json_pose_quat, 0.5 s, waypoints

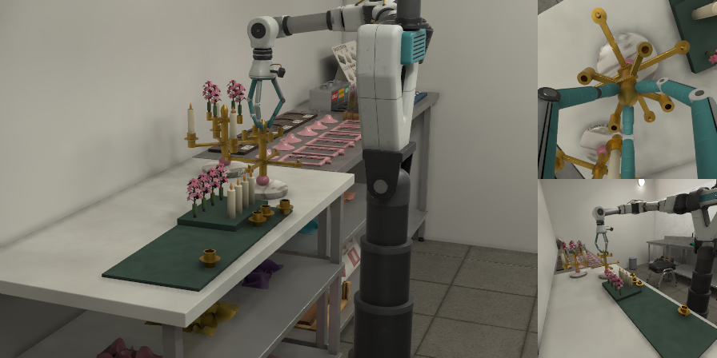R 535 -509 218, -1 0 -100, 80 60 0, 24, tips 0 -18 198, 18 8 199, -15 10 199. Base. Camera -466 1800 728, 38 -89 -26, -92 -39 0
{"arm": {"position": [0.535, -0.509, 0.218], "rotation": [0.003, -0.450, -0.893, -0.001], "gripper": 0.024, "thumb": [0.000, -0.018, 0.198], "index": [0.018, 0.008, 0.199], "middle": [-0.015, 0.010, 0.199]}, "base": [0.000, 0.000, 0.000]}

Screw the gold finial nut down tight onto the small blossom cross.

{"arm": {"position": [0.535, -0.509, 0.219], "rotation": [0.003, -0.449, -0.893, 0.000], "gripper": 0.046, "thumb": [0.000, -0.030, 0.199], "index": [0.026, 0.015, 0.199], "middle": [-0.025, 0.014, 0.199]}}
